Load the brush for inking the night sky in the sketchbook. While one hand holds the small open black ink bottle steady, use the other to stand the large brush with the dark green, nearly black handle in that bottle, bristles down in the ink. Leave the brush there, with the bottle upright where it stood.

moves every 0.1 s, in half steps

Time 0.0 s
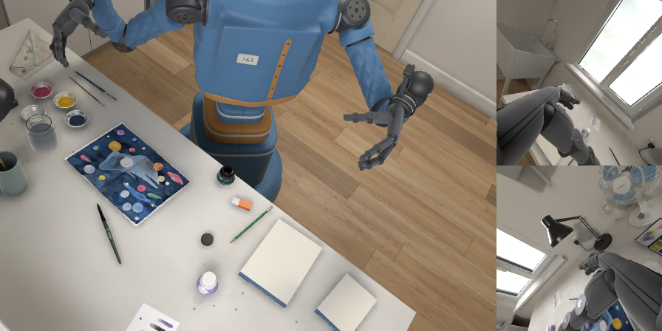C554 R435704474558516420420533449096t517487622i529606624m506607625r482607621e447759552 L605694416408534481475488596096t517513622i529394624m506393625r482393621e658742488

R500498503 L500498503
Rm500498500
Rm500481499r501490501
Rm500456486r504458495
Ri500499500m500444464r505436468
Rm500457457r504447448
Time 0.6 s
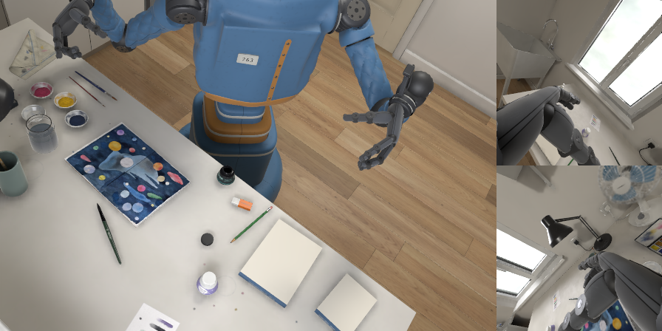C554 R435704474558516420420533450076t517487622i529605624m506555602r487552605e447759552 L605694416408534481475488596096t517513622i529394624m506393625r482393621e658742488

Rm500480468r501474453
hold
Rm500498493r500500492
Rm500499495r500500497
Rm500500496
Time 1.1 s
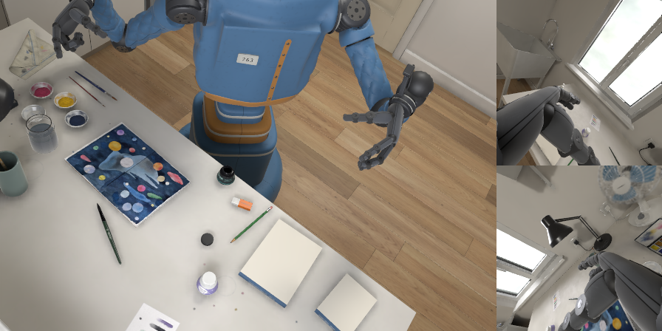C554 R435704474558516420420533450070t517487622i529605624m506543576r487540567e447759552 L605694416408534481475488596096t517513622i529394624m506393625r482393621e658742488

Lr501511502
Lr504542495
Lr505564468
Lr504553450
Lr501526455
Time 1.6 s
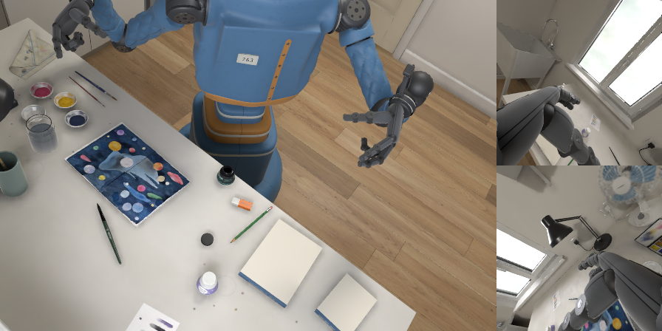C554 R435704474558516420420533450071t517487622i529605624m506544575r487540567e447759552 L605694416408534481475488596096t517513622i529394624m506393625r487459584e658742488

hold
Lr500501493
Ri500499501 Lr500500495
R499502496t500506502i499489502 L497502506501498499500t500494502i499506501m500506500
R494512486t500511502i498483500 L490512510504494496500t500489502i499511501m500512500r500499497
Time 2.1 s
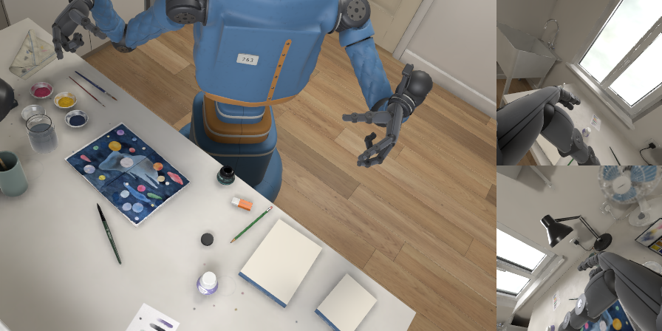C554 R435705473558516420420533450065t517489623i528599625m506544575r487540567e447760552 L605695417409535480474487596096t517510623i529398624m506396625r487460567e658742488

R487528470t500512502i499486499 L476526515506490492500t500488502i499507501m500512500
R480542455t500511500i499490493 L460540525509488489500t500494500i500505500m500505500
R478552441504500504500t500510494i499490486 L449550531511486486500t500497500i500504500m500504500
R479558431513502510500t500509491i499489486 L442558535511484483500t500502500i500501500m500501500
R486560424521502513500t500511485i499490490 L439562538510484484500t500492501i500504501m500506500r500500499
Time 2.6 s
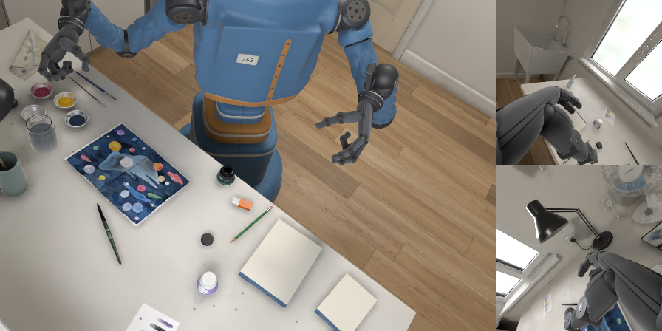C554 R430719457557523421419533451036t517508618i527577611m506544575r487540567e449762548 L592709423417548472460483590080t517502624i528406625m506406625r487460567e655746490

R493558419527504516500t500511488i499490497 L438564539507484487500t500498500i500501500m500501500r500500499
R499556417530504519500t500511492i499494499 L438564539504486487500t500494500i500504500m500503500
R506554415528504520500t500510497i499495500 L438564539501488487500t500486500i499508500m500507499r500500497
R515552415528504520500t500502499i500496499 L438566539500488489500t500500499i500499500m500501500r500500501
R522548414531504520500t500505498i499491497m500500498r500500498 L438566539500488492500t500505499m500497500
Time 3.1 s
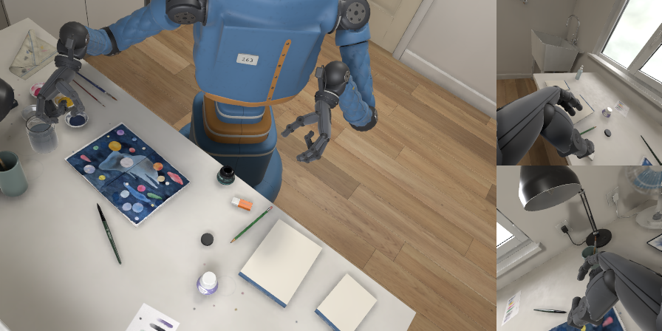C554 R431736434549552430413530462018t517521608i526568608m506544575r487540567e437754540 L575727433427558463446486583064t517492624i527411625m506412624r487460565e645754492

R526546412531504520500t500501500i500499500m500499500r500501500 L439566538497490492500r500500502
R531546412531504520500t500503500i500502501m500500501 L440566537496490493500e465532524
R533542422528504517500t500501500i500501501m500500501 L446562534494490494500e469530525
R530534436524504516500t500501500i500502501 L453554527493492496500e474526525
R530528445521502516500r500499500 L459548524493494499500
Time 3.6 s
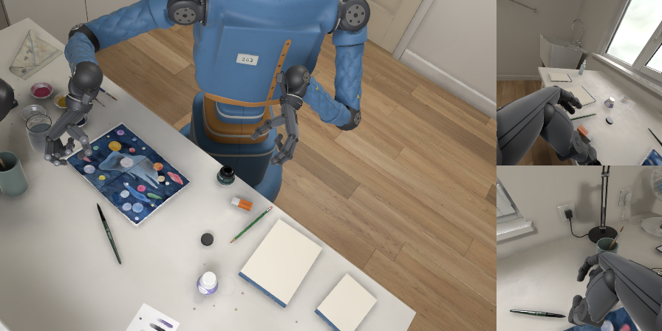C554 R439749413537576446408525471015t517524607i526567609m506544575r487541567e425738519 L560744441434559454439493579075t517499623i528407625m506407624r487460567e636763499

R529526449521502516500 L463546520493494499500
R527526453521504513500e512482418 L467544518492494500500
R527526453520504511500e541524411 L470542515492496500500
R538530448523502514500e563538401 L472542514492496500500
R548536441527502518500e570522391 L474540511492496503500
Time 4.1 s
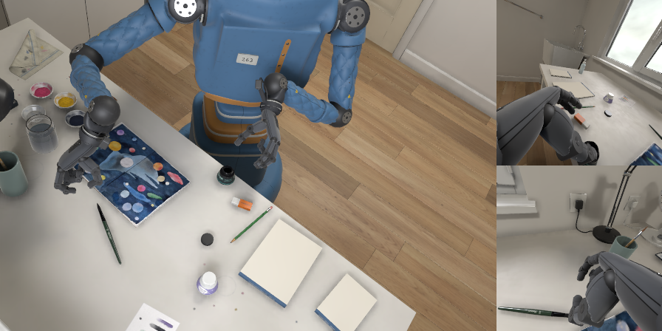C554 R447758399525590464404518478015t517524607i526568609m506544575r487540567e431736496 L551757444437556446435500576075t517499623i528407625m506407624r487460567e631769506

R553538439528502520500e575508391 L480530508
R551540444530502519500 L489520506
R547538454530502519500 L494506503
R544536462527502518500
R537530472521502516500
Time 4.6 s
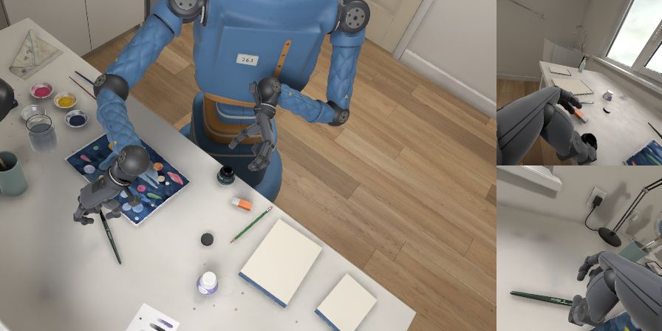C554 R459770387508599490402506483015t517524607i526568609m506544575r487540567e452736471 L549761445437554445434500575075t517499623i528407625m506407624r487460567e629770509

R530524482517502511500
R521518490510500507500
R514512494 L501498501
R508506497
hold
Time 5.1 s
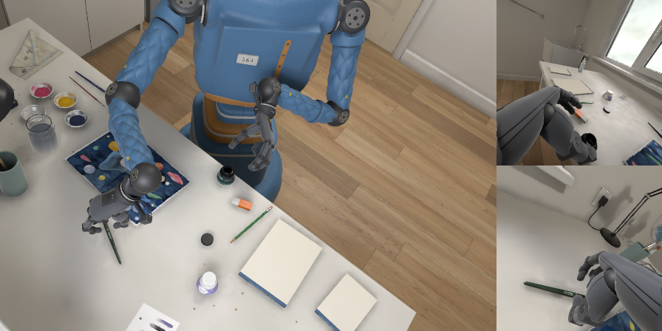C554 R463775384503600496401503483015t517524607i526568609m506544575r487540567e461736465 L549761445437555445434500575075t517499623i528407625m506407624r487460567e629770509

hold
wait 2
R501496504
R503494506 L501496504
R501494504 L503494506
hold
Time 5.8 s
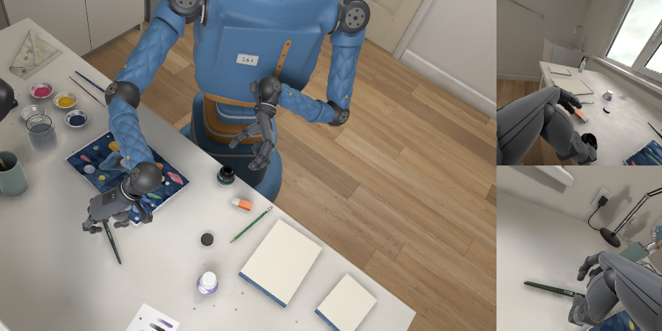C554 R463774384503600496401503483015t517524607i526568609m506544575r487540567e461736465 L549760445437554445434500575075t517499623i528407625m506407624r487460567e630770509

R500496503 L501498501
hold
L500500500
R500504503 L494510497
R500512503 L486522491
R500520503499502501500 L480532486e490498496
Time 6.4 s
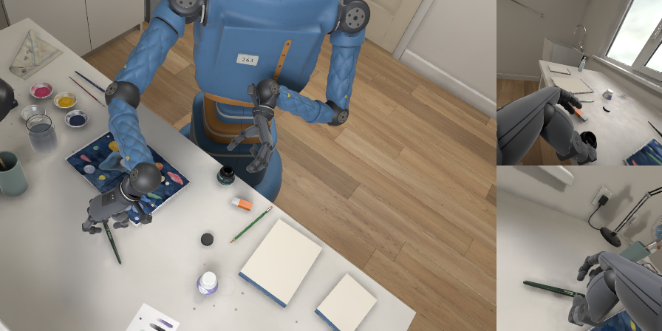C554 R462776384503600496401503483015t517524607i526568609m506544575r487540567e461736466 L547763444437555445434500575075t517499623i528407625m506407624r487460567e629771509

R499522504 L476540482e489498494
R501522504 L476538482e487500496
R503518503 L480532486t500496500i500501499m500503500
R503514503 L486524489t500495500i500503499m500505500
R500510503 L489520491t500496500i500504500
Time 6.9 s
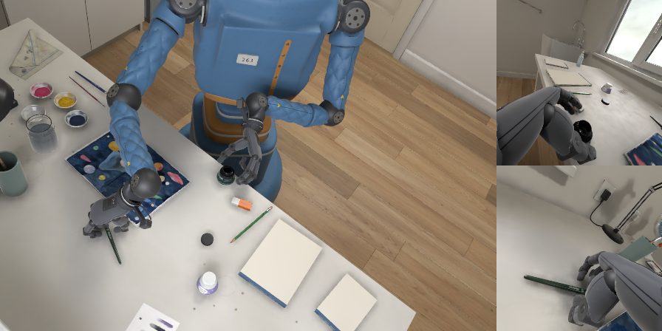C554 R462782385503600495401502484015t517524607i526568609m506544575r487540567e462739467 L541773439437554445434500575071t517497623i528409624m506410624r487460567e625771509

R500506503 L493512496t500496500i500502500m500502500
L496506499t500499500i500502500
Li500501500
hold
hold
Rt500505500i500495500 Lt500495500i499506500m500505500
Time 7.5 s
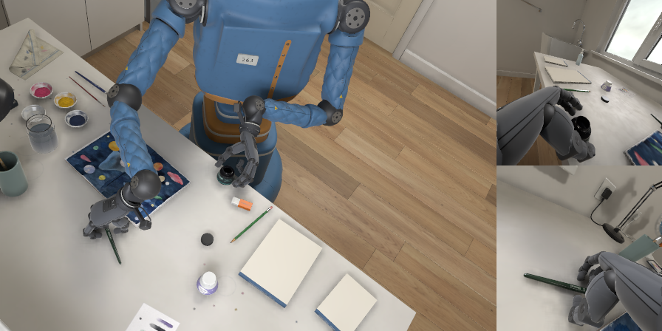C554 R462783385503600495401502484015t517524607i526568609m506544575r487540567e462739467 L540775438437555445434500575066t517494623i527412625m506412624r487460567e624771509

hold
Ri500495500 Lt500495500m500505500
Ri500495500 Lt500495500i500505500m500505500
Rt500501500i500495500 Lt500496500i500505500m500505500
Rt500502500i500495500 Lt500496500i500505500m500505500
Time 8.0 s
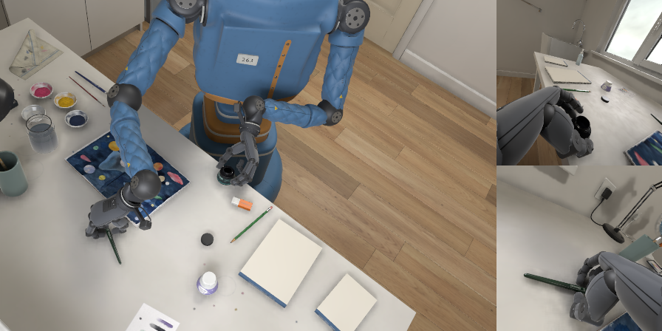C554 R462783385503600495401502484006t517529607i525560609m506544575r487540567e462739467 L540775438437555445434500575050t517487623i526421625m506420625r487460567e624771509

Rt500503500i500495500 Lt500496500i500505500m500505500
Rt500503500i500495500 Lt500496500i500505500m500505500
Rt500504500i500495500 Lt500496500i500505500m500505500
Rt500504500 Lt500501500i500505500m500501500
Rt500501499i500498498 Li500505500
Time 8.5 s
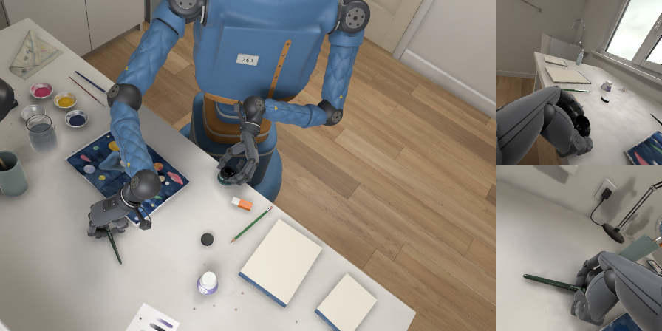C554 R462783385503600495401502484000t517532608i525555610m506544575r487540567e462739467 L540775438437555445434500575042t517485624i526428625m506424625r487460567e624771509

Rt501503498i500497497m500500497r500500498 Li500505500m500499500
Rt501505497i500495496r500500497 Li500505500
Rm500500497 Li500505500
Rt501506498i500494498m500500497r500500497 Lt500496500i500501500m500502500
Rm500500497r500500497 Lt500491499i500501499m500504499r500500498
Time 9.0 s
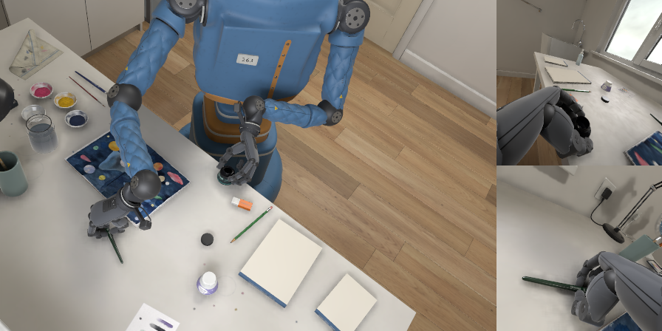C554 R462783385503600495401502484000t517533607i525554609m506544571r487540563e462739467 L540775438437555445434500575041t517485624i525432625m506424625r487460567e624771509

Rt501506498m500500497r500500497 Lt500490499i500501499r500500497
Rm500500497r500500497 Lt500493499
R503494503 Li500504499m500503499r500500497
R503486503m500500497r500500497 Lr500500497
R501474501 Lt500492499i500505499m500505499
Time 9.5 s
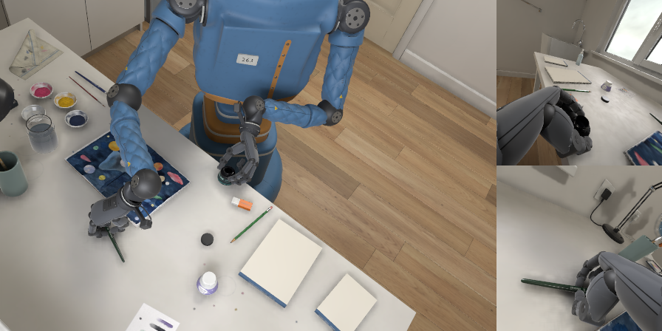C554 R462782385503600495401502484000t517533607i524553609m506544566r487540559e462739467 L540775438437555445434500575039t517483623i525432624m506425624r487460562e624771509

R500464503m500500497r500501498 Lr500500497
R500460503
R501458501 Lt501491499r500500497
R501466501m500501499r500501499 Lr500499497
R501480501
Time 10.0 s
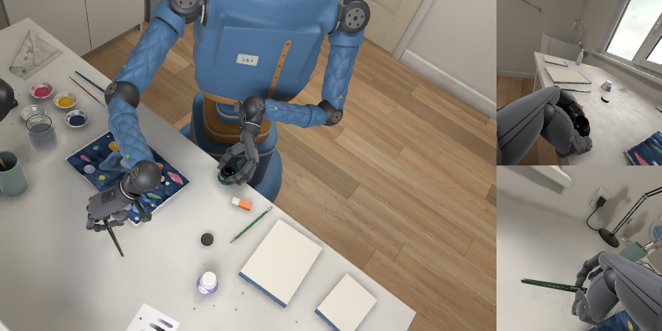C554 R462773385503600495401502484000t517533607i524553609m506545564r487541557e460736466 L540775438437555445434500575038t517483623i525432624m506425624r487459558e624771509

hold
Rr500501499 Lr500499499
Lt501490499
Lr500499499
R503496503 Li500505499m500505499
R508486503499500499500 Lt501490499r500499500
R516474501494498497500
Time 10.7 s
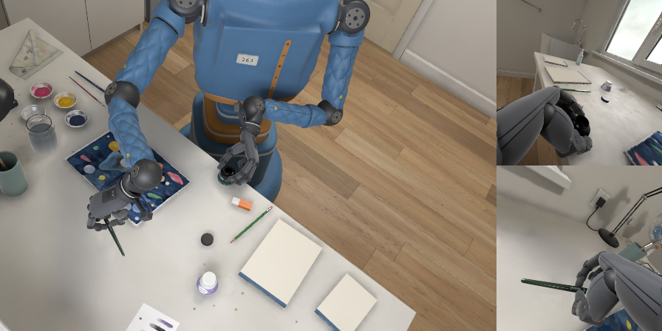C554 R463771384504600494401503484000t517533607i524553609m506545564r486542556e461736465 L540775438437555445434500575038t517483623i525432624m506426624r486457556e624771509

R520468500487492493500e484496507 Lt501489499
R521470502480488489500
R527466504476486487500
R531462506472484486500
R537460509472482483500
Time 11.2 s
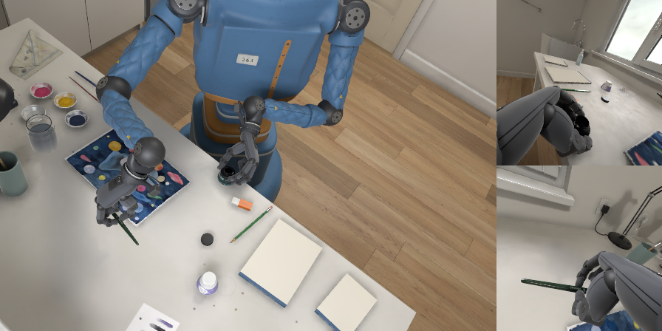C554 R471763384517595475405509471000t517533607i524553609m506545564r486542556e454737471 L540775438437555445434500575038t517483624i525432624m506425624r486457556e624771509

R541462510472482483500
R548460512473480482500
R552460513475480480500
R555460516475480480500
R559462520476480479500e487514524
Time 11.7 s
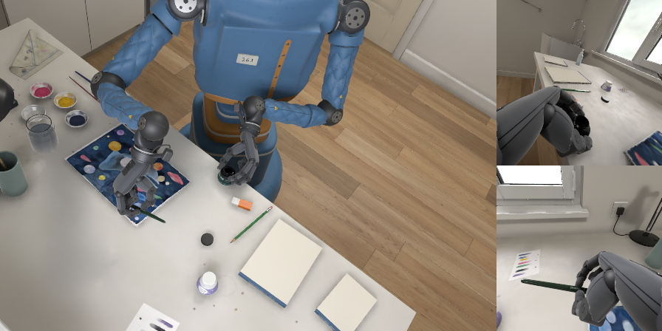C554 R485752387539582458414516451000t517533607i524553609m506545564r486542556e448742479 L540775438437555445434500575038t517483624i525432624m506425624r486457556e624771509

R566464524477480477500e491514523
R571464526479480476500e497518520
R578466530482478476500e503520517
R582466534482478476500
R586468541486476474500
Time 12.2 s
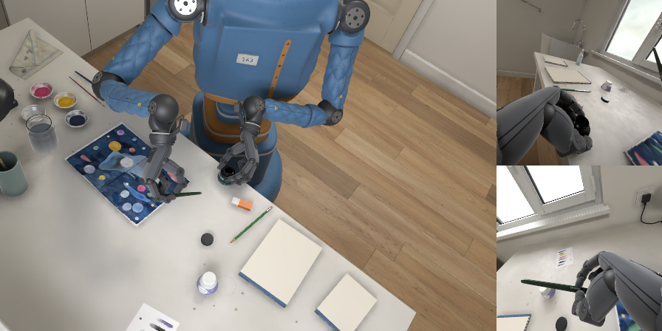C554 R506743395564562455431522432000t517533607i524553609m506545564r486542556e447747484 L540775438437555445434500575038t517483624i525432624m506425624r486457556e624771509

R587474546489474474500
R589480550492474475500
R589484553496474473500e520526511
R587488557502474473500e518522510
R585496563504474476500
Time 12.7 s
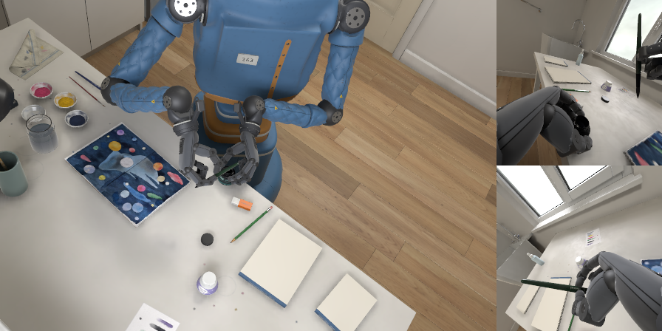C554 R531738409586542471456534417000t517533607i524553609m506545564r486542556e452754488 L540775438437555445434500575038t517483624i525432624m506425624r486457556e624771509

R577504567509472477500
R570512568511472477500
R559516565514474480500
R548520560514476483500
R535520552511484489500t503506498
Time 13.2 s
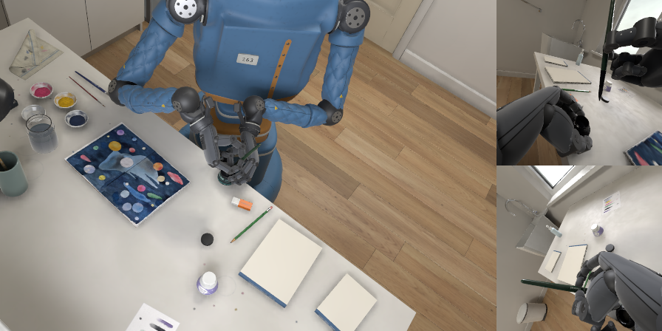C554 R547742427596527497483549415000t517533607i524553609m506545564r486542556e456760494 L540775438437555445434500575038t517483624i525432624m506425624r486457556e624771509

R527518544509490494500
R517512531
R508508520
R504502510
hold
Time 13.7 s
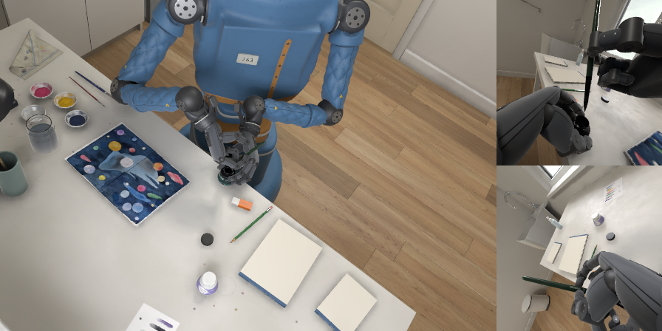C554 R550745433597525500486552416000t518533607i524553609m506545564r486542556e457763498 L540775438437555445434500575038t517483624i525432624m506425624r486457556e624771509

hold
hold
hold
R501500501
hold
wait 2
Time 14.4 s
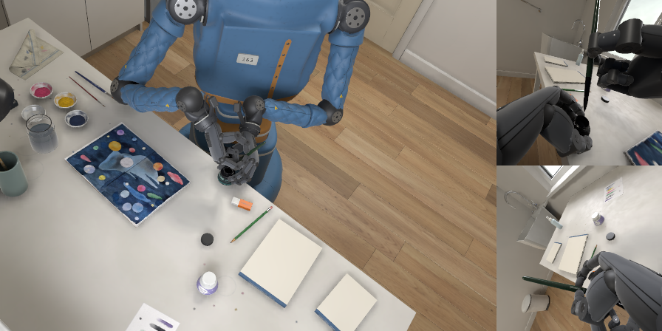C554 R550746433597526500486552416000t518533607i525553609m506545564r486542556e457763498 L540775438437555445434500575037t517483624i525432624m506425624r486457556e624771509

R503504503
R503514503500500503500
R503520503499498504500
R500522506499498504500
R499524507497500506500
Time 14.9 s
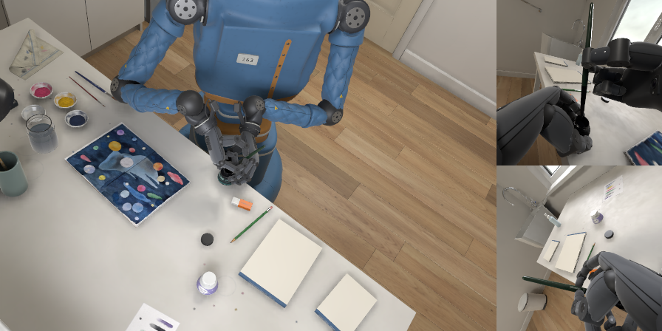C554 R550751434596528501486551415000t518533607i525553609m506545564r486542556e456763499 L540775438437555445434500575037t517483624i525432624m506425624r486457556e624771509

R496524507499500507500
R496524507501500507500
R496524504504500507500
R496524504504500507500 Lt500490498
R494522506503500508500 Lt500488498i500506499m500506499
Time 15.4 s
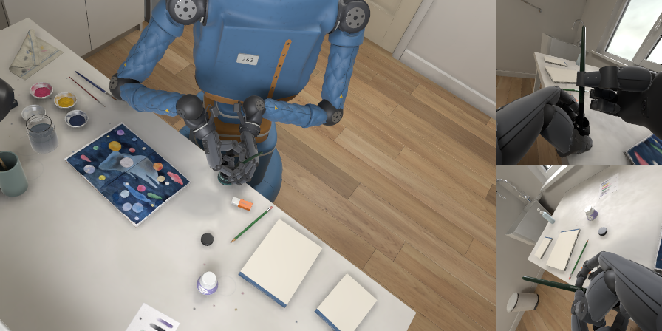C554 R549758435594535502482552416000t518533607i524553609m506545564r486542556e455764502 L540775438437555445434500575037t517483623i525432624m506425624r486457556e624771509

R496520507503500508500
R496514504503500506500
R497508503501500504500e493494496
R500504503
R500500503
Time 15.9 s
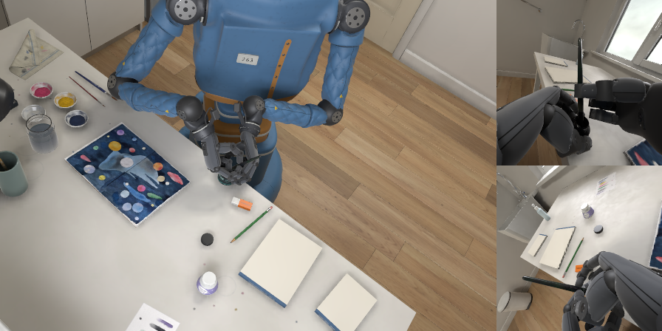C554 R548762435592538502480552417000t518533607i525553609m506545564r486542556e454763502 L540775438437555445434500575037t517483623i525432625m506425625r486457556e624771509

hold
hold
hold
Rt501503499i500497498
Rt500499500i500499500
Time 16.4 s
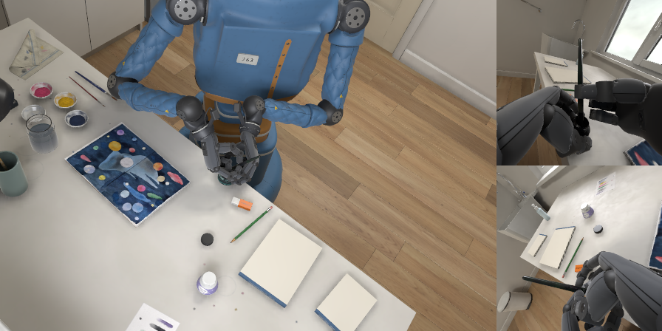C554 R547762435592538502480552417000t518533608i525554609m506545564r486542556e454763502 L540775438437555445434500575037t517483623i525432625m506425625r486457556e624771509

Ri500501500
Rt500498500i500502500
Rt500498500i500503500
Rt500497500i500503500
Rt500493501i501510500m500499504r500499504
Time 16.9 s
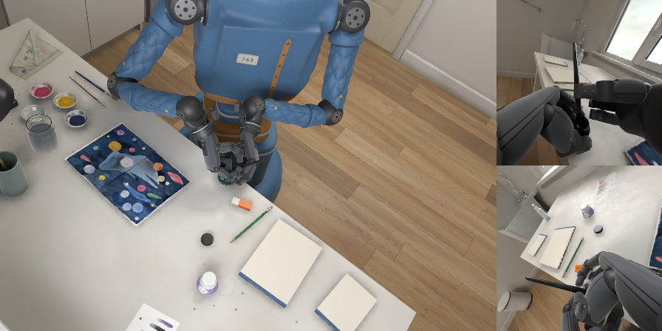C554 R547762435592538502480552417005t517529608i525557609m506545564r486542556e454763502 L540775438437555445434500575037t517483623i525432625m506425625r486457556e624771509

Rt500496500m500500506r500498506
Rt500499500m500500506r500497507
Rm500500506r500499506
R499494501m500500505r500500505 Lt501491499i500503499m500504499r500501501
R490488501m500499504 Lt500501500i501492501m500495500r500502504
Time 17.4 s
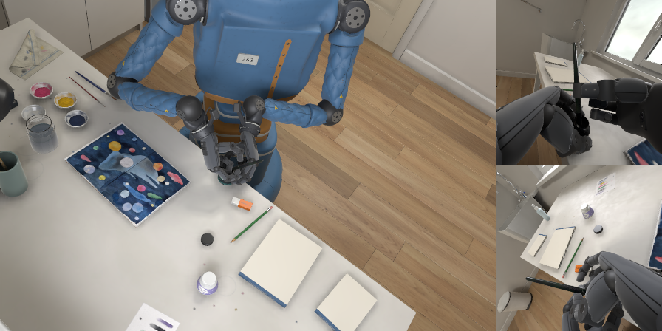C554 R547761435592538502480552417011t517527608i526565609m506544573r487540565e453763502 L540775438437555445434500575038t517483623i525432624m506425625r486457557e624771509

R479480501 Lt500513500i502481501m500485500r500501505
R469474503 Lt500517500i502480501m500483500r500502507
R459470501m500500501 Lt500516500i502482499m500486500r500501507
R453468501 Lt500508500
R452468500 Lm500498500
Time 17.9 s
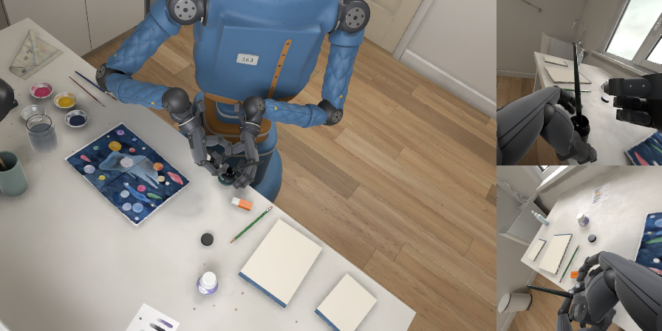C554 R536755435592538502480552417011t517527608i526565609m506544575r487540566e445757503 L540776438437555445434500575076t517500624i528408625m506407625r487460566e624771509

R453470501
R459476501
R467480501
R477486503
R486490503
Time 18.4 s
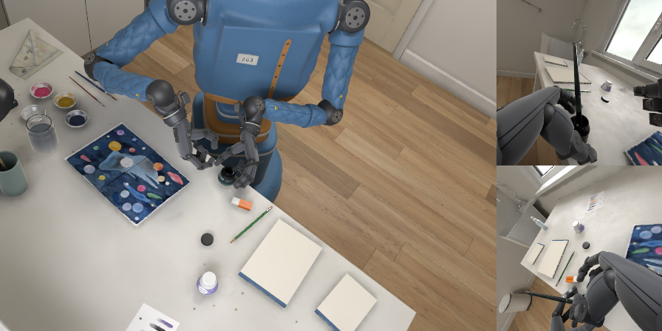C554 R527750435592538502480552417011t517527608i526565609m506544575r487540566e437750506 L540775438437555445434500575077t517500624i528407624m506407625r487460567e624771509

R493492501 L504494504
L511488509
L521482516
R501498501 L530476524e525500503
L539476528e537500506
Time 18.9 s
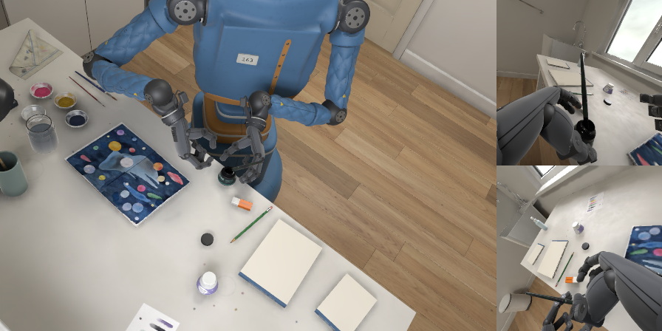C554 R526749435592538502480552417011t517527608i526565609m506544575r487540566e436750506 L545772442437555445434500575077t517500624i528407624m506407625r487460567e628771510

L548476528e544500513
L556478526e551498517
L562480523e556494517
L561484516e557492514
L557486509e554488512
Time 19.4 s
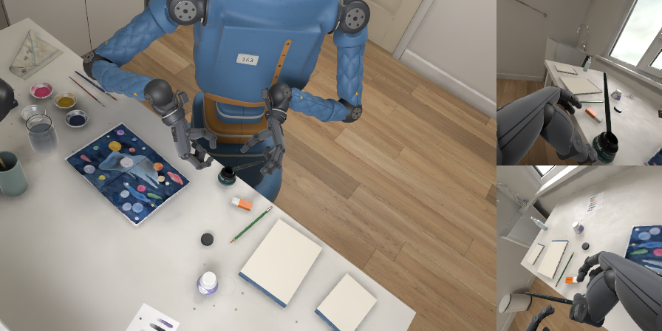C554 R526749435592538502480552417011t517527608i526565609m506544575r487540566e436750506 L560767447437555445434500575077t517500624i528407624m506407625r487460567e642770514

L549488502e548486509
L541490499e538486507
L530492496e528490503
L520494497
L510496499
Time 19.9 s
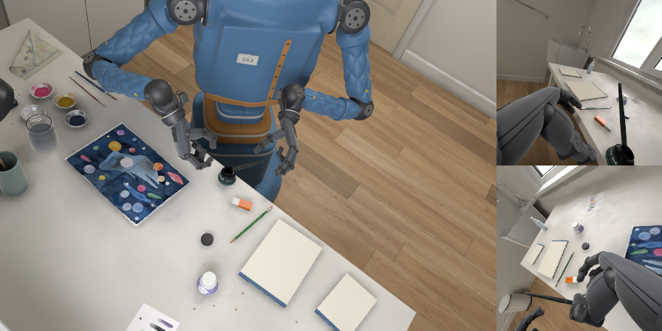C554 R526749435592538502480552417011t517527608i526565609m506544575r487540566e436750506 L569765446437555445434500575077t517500624i528407624m506407625r487460567e651767516

L504498501
hold
hold
hold
hold
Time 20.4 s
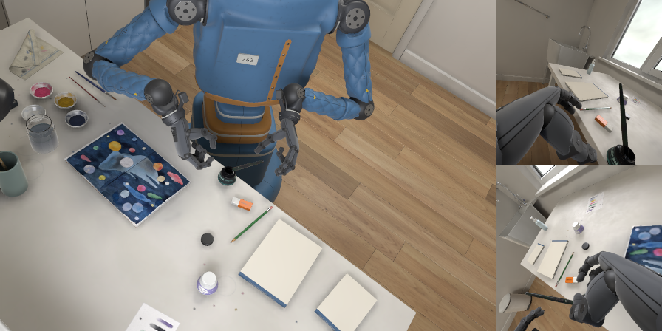C554 R526749435592538502480552417011t517527608i526565609m506544575r487540566e436750506 L569766446437555445434500575077t517500624i528407624m506407625r487460567e651767516

hold
hold
hold
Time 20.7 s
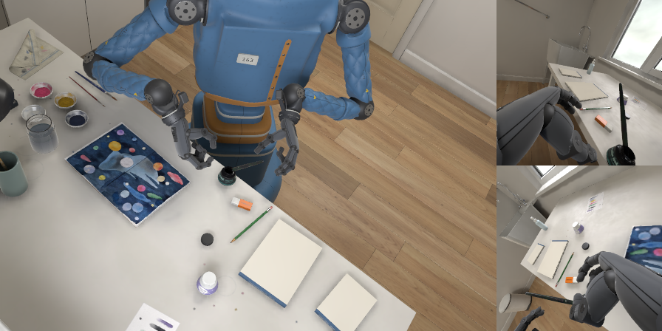C554 R526749435592538502480552417011t517527608i526565609m506544575r487540566e436750506 L569766446437555445434500575077t517500624i528407624m506407625r487460567e651767516

L501496501
done
